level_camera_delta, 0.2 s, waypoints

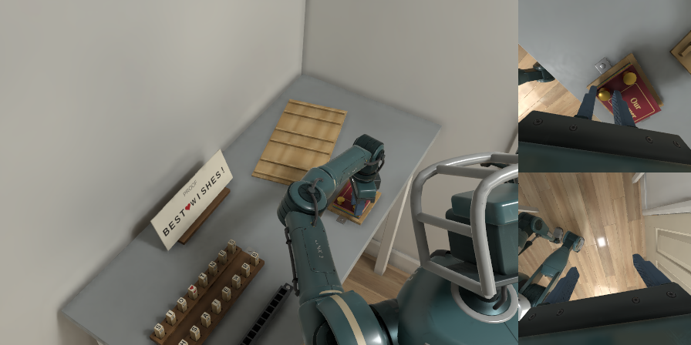R 574 1013 826, 0 100 0, 56 0 83, 95. L 257 1113 947, -1 100 0, -9 0 100, 28. Base. Camera 1155, 0 72 69, 100 0 0

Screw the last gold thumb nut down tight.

R500500500500501500500 L501500500500501500472 B500500500
